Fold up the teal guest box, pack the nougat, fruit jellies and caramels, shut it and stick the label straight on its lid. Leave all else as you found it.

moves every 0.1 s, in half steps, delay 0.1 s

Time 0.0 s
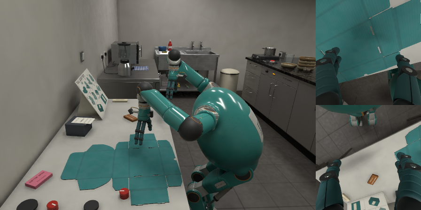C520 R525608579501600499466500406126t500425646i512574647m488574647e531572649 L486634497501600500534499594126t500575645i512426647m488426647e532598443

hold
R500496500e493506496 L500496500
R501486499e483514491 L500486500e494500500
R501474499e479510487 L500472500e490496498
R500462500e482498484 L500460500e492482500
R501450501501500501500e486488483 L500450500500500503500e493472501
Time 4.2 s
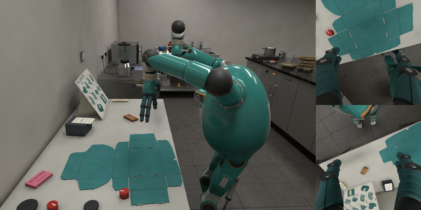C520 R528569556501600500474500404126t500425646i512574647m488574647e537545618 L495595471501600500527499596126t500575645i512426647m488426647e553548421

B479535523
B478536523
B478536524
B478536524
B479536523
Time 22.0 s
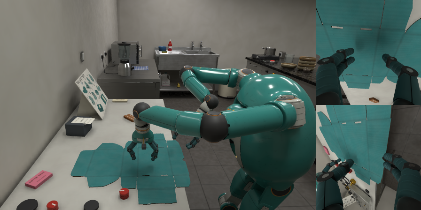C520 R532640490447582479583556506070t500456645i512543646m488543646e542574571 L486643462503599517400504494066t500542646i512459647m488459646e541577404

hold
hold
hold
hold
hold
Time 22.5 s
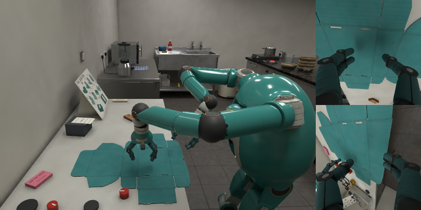C520 R532640490447582479583556506070t500456645i512543646m488543646e542574571 L486643462503599517400504494066t500542646i512459647m488459646e541577404

hold
R501522501 L500530506
R501546501 L497558508
R500556503 L497556506500498500500
R500554503 L497534503
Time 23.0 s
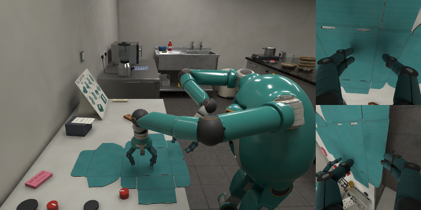C520 R532648491447582479583555506070t500456645i512543646m488543646e542580571 L485652464503599517400504493066t500542646i512459647m488459646e541582406

R503552503e503534497 L500526500501500501500
R503550503e503530497 L503524500
R501532501 L501520499
hold
hold
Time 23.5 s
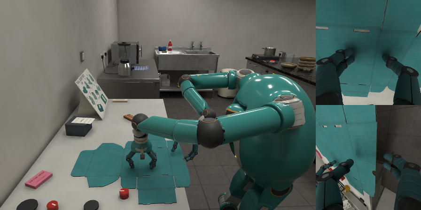C520 R533658491447582479583556506070t500456645i512543646m488543646e542587570 L485655464502598518400503493066t500542645i512458646m488459646e541583407

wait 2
Li500501502
R494498500
R494496500
R494496500
Li500502502
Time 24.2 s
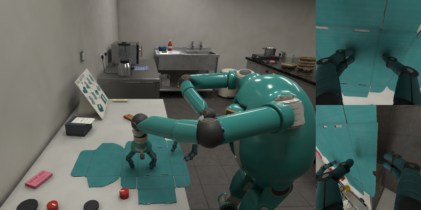C520 R532657491447582479583555506070t500456645i512543646m488543646e542587570 L485654464502598518400504493066t500542645i512458646m488459646e540583407

hold
hold
R477498500 Lt500501500
R458496497
R458482497500500497500
R465466498502500493500e497460506
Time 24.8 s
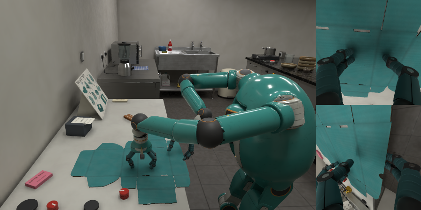C520 R526656491447582479583555506070t500456645i512543646m488544646e542585572 L485654464503598517400504493066t500542645i512459646m488459646e540583407

R467452498503500486500e498446507 Lt500500501
R467446498502500479500e501444510 Li500501502
R460452497500500472500m500495500e503450506 L501520499
R455468497502500467500i500497500m500494500
R451476495502500465500m500493500
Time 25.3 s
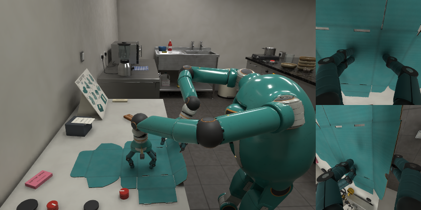C520 R517645491466592481593536507074t500456645i512546646m488547646e542573573 L485654464503598518400504493066t500543646i512460647m488459646e540583407

R446484494502500465500i500495500m500492500 Lt500499500i500499502
R439494492502500467500m500491500
R435502493500500469500i500494500m500491500
R441510494500500477500i500493500m500491500 Li500498501
R449518494500500486500m500491500 Lt500498499
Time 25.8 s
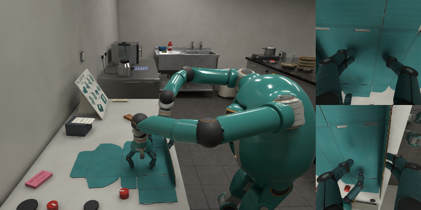C520 R503644489492598482599509507072t500456645i512546646m488545647e541575564 L485654464503598518400504493066t500543646i512461647m488459646e540583407

R456522495502500490500i500493500m500491500 Li500497501
R463526497502502493500i500492501
R476520498500502497500
R489506497501500499500i500492500 Li500496501
R495482480510500499500
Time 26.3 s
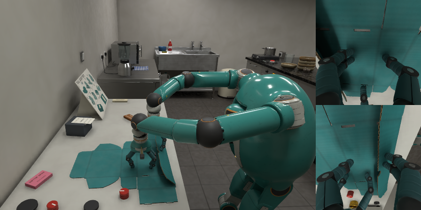C520 R496647488499599483600502507070t500456645i512545647m488542647e540579556 L485654464503598518400504493065t500542645i512461646m488459646e540584407

R495458460518502499500 Li500495501
R498446449523502497500i500493500m500496500 Lt500500501i500495502
R503448452523500497500i500496500m500498500 Lt500500501i500495502
R513468470516500499500i500499500m500504500 Li500495502
R520490492i500504500m500506500 Lt500501501
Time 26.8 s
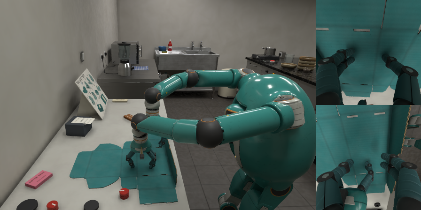C520 R496635478501600500600499507064t500456645i512537647m488537647e542572536 L485654464503598518400504493064t500541646i512460646m488459646e540583407

R513500502i500506500 Li500494501
hold
Lt500502500
Li500494502
Lt500503500
Li500493502
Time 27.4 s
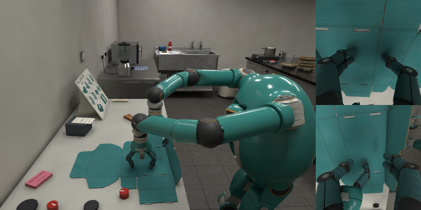C520 R498635479501600500600499507069t500456645i512542647m488542647e542571537 L485654464502598518400504493064t500541646i512460646m488459646e540583407

R501502499 Lt500503500
R501504499
Lt500503500
Li500492501
hold
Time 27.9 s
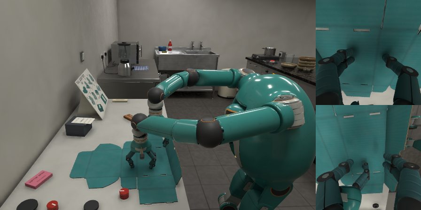C520 R499636478501600500600499507069t500456645i512543647m488542647e542571537 L485654464503598518400504493065t500542645i512460646m488459646e540583407

Li500491501
R500522508500498500500 L503498494501500501500
R502560525500496500500 L504456490506498500500t500503500
R509578533500496500500 L503430483514496500500t500501500i500495501
R519574534500496500500 L505438470525496498500t500499500i500504499
R532558524 L508466459533496493500t500498500i500507499
